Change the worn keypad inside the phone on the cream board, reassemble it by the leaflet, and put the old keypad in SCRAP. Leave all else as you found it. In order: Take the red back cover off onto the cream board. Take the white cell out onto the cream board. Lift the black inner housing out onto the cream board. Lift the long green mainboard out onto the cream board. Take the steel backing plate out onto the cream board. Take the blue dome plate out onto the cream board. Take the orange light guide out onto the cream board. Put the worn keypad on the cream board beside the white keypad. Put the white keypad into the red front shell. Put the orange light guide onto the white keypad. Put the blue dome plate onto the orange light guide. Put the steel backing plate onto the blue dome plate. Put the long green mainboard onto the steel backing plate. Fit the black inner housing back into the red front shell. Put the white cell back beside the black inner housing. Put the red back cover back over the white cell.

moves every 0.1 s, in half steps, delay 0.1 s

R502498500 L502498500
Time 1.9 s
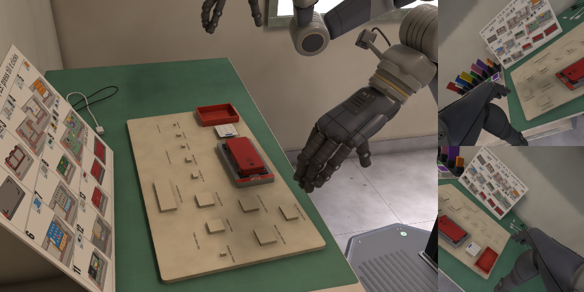C533 R510580494500600500407500464096t515488623i521606624m504606625r487607622l472604602e559596529 L546603390500600500593500536096t515512623i521394624m504394625r487393622l472396602e615614410

R502494500 L502494500
R502482500e500484500 L502482500e500484500
R504466500e502468500 L502468500e502466500
R504454500e500456500 L504454500e500456500
R504446500e496450498 L504446500e494452498
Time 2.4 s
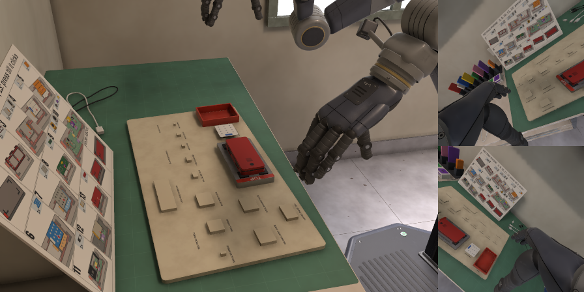C533 R510573494500600500407500464096t515488623i521606624m504606625r487607622l472604602e559589529 L546597390500600500593500536096t515512623i521394624m504394625r487393622l472396602e614607410

R502448500e496450498 L502446500e492452497
R502456500e498458498 L500456500e498456500
R502460500e500460500 L502462500e500460500
R502460500e500460500 L502460500e500460500
R502460500e500460500 L504460500e502460500
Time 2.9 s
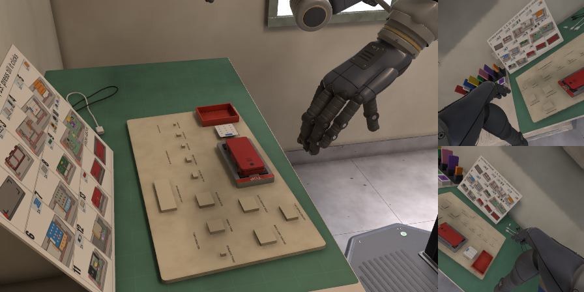C533 R510561494500600500407500464096t515488623i521606624m504606625r487607622l472604602e559577529 L546584390500600500593500536096t515512623i521394624m504394625r487393622l472396602e613595410

R504462500e502462500 L504462500e502462500
R504470500e504470500 L502470500e506466502
R502484500e504484500 Le506480502
L502496500
hold
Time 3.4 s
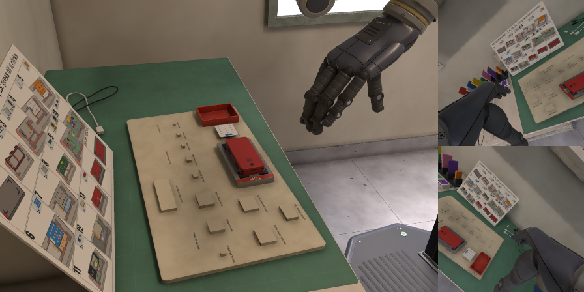C533 R510555494500600500407500464096t515488623i521606624m504606625r487607622l472604602e559571529 L546578390500600500593500536096t515512623i521394624m504394625r487393622l472396602e615589410

hold
hold
hold
B504504499
B513511496
B524520492
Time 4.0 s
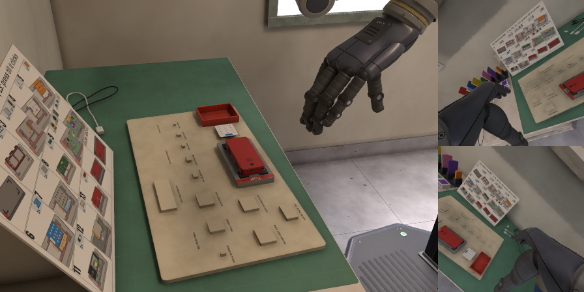C533 R510554494500600499407500464096t515488623i521606624m504606625r487607622l472604602e558571527 L546578389500600500593500536096t515512623i521394624m504394625r487393622l472396602e613589407

B533528490
B540535488
B544538487
B546539486
B545538486
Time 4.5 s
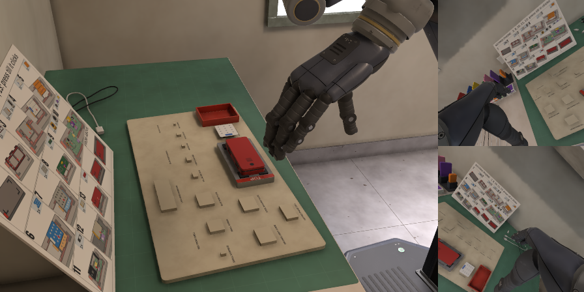C533 R496555475500600500405500468096t515488623i521606624m504606625r487607622l472604602e546571506 L528578369500600500595500532096t515512623i521394624m504394625r487393622l472396602e595588385

B541535487
B534530489
B526523492
B517515495
hold
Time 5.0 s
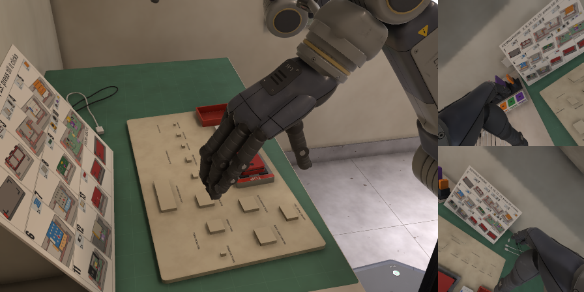C533 R484555460500600500404500472096t515488623i521606624m504606625r487607622l472604602e537571491 L512579353500600500596500528096t515512623i521394624m504394625r487393622l472396602e581589368

hold
B500500500
Rm500498500 L502498502
Ri498500500m500481499r500489501l500498501
Ri496500500m500456485r500458494l502476507
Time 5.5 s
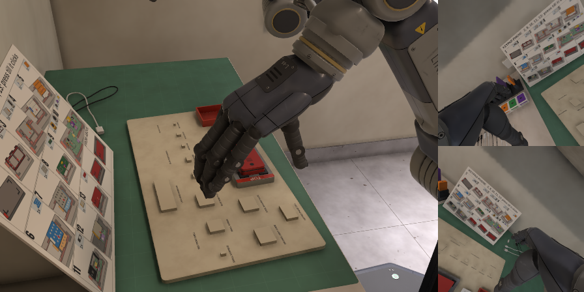C533 R484554461500600499404500472096t515488623i521606624m504604625r487606622l472604602e536571491 L511578354500600500596500528096t515512623i521394624m504394625r487393622l472396602e581589367

Ri495500500m502445462r502437467l506446496
Rm502460457r503450448l507439468
Ri498500500m502483469l505462455
Rl501489465
Rm500499494l500500486
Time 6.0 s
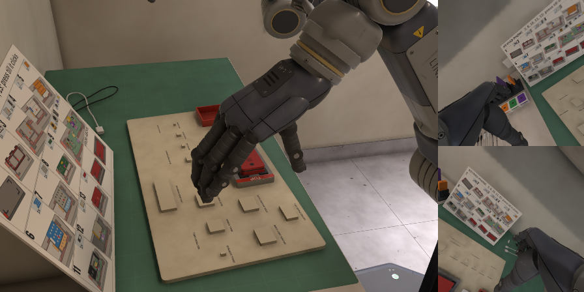C533 R484554460500600500404500472071t515488623i516605624m506544580r490540572l479537570e536571491 L511578353500600500596500528096t515512623i521394624m504394625r487393622l472396602e581589367

Rt500501500i500499500m500500496r500501495l500501494
R506508496t500509501i500491501 L512498495
R515522493t500513501i500489501 L531498490
R525542488t500514499i500485495r500500499 L554498480
R533562482t500512493i500486489 L574500471
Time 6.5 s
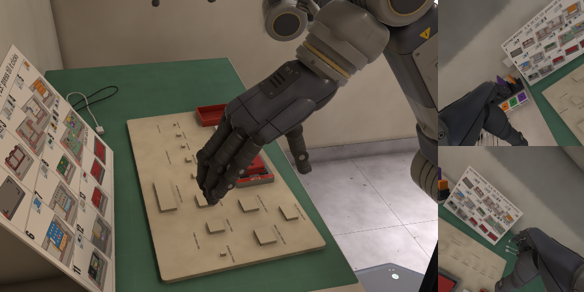C533 R485558459500600500404500472056t515498624i516595625m506544575r490540566l478539560e539575490 L515578351500600500596500528096t515512623i521394624m504394625r487393622l472396602e583591366

R540576477t500513486i500487484 L587500466
R542584475t501513492i500495500m500500499 L589498464
R540584477t500515497i501488498m500500497r500500497l501501498 L572496469500500500500e542512449
R538578479t500501494i500499495m501500500r499500500l501500500 L550498480e554504420
R538576477t500505495i501493495m500500499r500500499l500500499 L535502486e547500433
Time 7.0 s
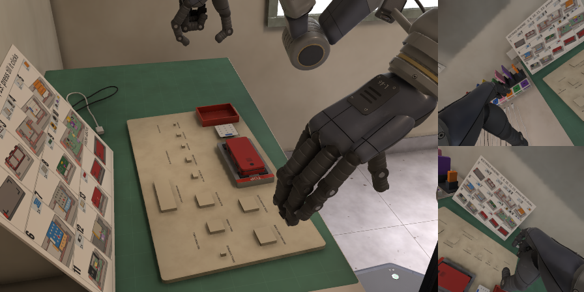C533 R495580453500600500404500472024t516520614i516574615m506544573r490540565l479539559e555593489 L536578343499600500596501528096t515512623i521394624m504394625r487393622l472396602e595595356

R540580477t499491499i499508499m500500501r500500501 L518502495502500498500e522498470
R542586477500498498500t500498501i500501499l500500501
R542588479t500506499i501493496m500500498r500500498l500501499
R542588477t500499499i500501500m500500501r500500501l500500501
R542586477t501497497i500503498r500500501
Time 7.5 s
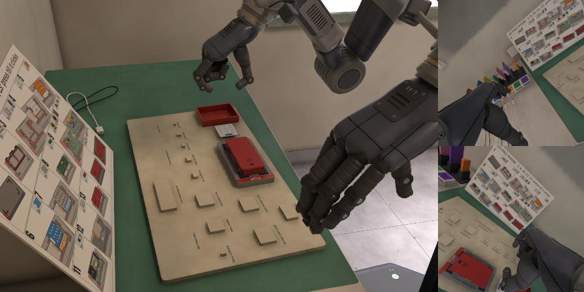C533 R506603447501600500404501472023t515520610i516572608m506544572r490540565l478539559e578606487 L539578342500600500596500528096t515512623i521394624m504394625r487393622l472396602e598595352

R540586477t500495498i499506500
R533584480t500498498
R525578488
R514560495
R506538498
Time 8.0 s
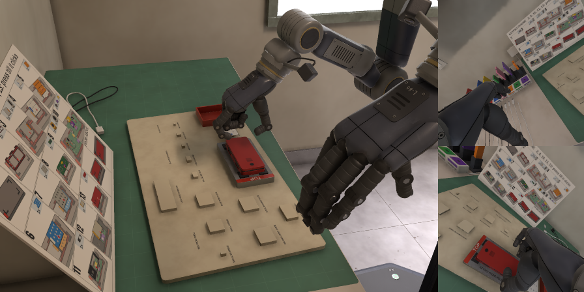C533 R515626441502600500404502471031t516515608i516578609m506544574r490540566l478539560e599609485 L539578341500600500596500528096t515512623i521394624m504394625r487393622l472396602e598595352

R502518500
hold
hold
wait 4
R502498502 L504498502
Le505498492
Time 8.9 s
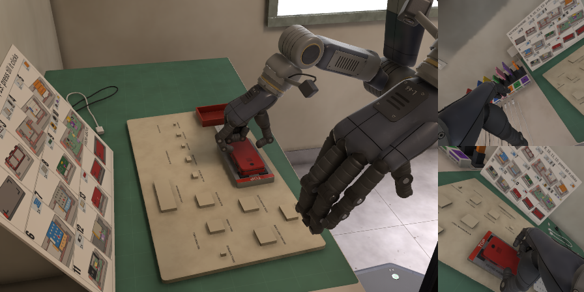C533 R515629441501600500404501472031t516515607i516578609m506544574r490540566l478539560e600609485 L539578342500600500596500528096t515512623i521394624m504394625r487393622l472396602e598595352

R502498502
hold
hold
R502506500
R500514500502498500500
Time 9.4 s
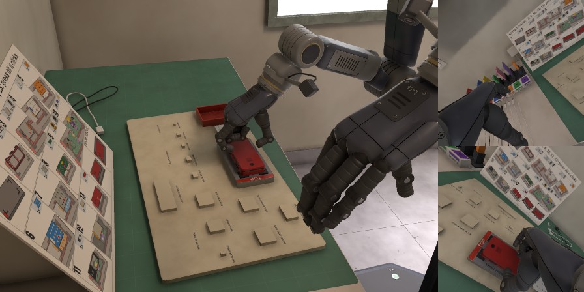C533 R515629441501600500404501472031t516515607i516578609m506544574r490540566l478539560e601609485 L539578342500600500596500528096t515512623i521394624m504394625r487393622l472396602e598595351

R502514500
R502508500
hold
hold
Rt501503499i501497499
Rt501505499i501496499
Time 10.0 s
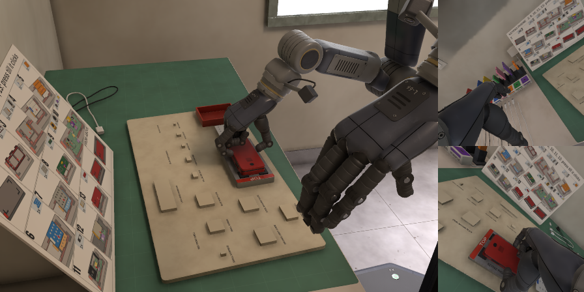C533 R515632441501600501404502471030t516516607i516578608m506544574r490540566l478539560e601609485 L539578342500600500596500528096t515512623i521394624m504394625r487393622l472396602e598595351

hold
Rt500501499i500499499
Rt500504499i500496499m500500498r500500499l501500499
Rm500500497r500500497l501500497
Rt500505499i501495499m500500497
Rt500506499m500500497r500500497l501500497
Ri501494498m500500497r500500497l501500497
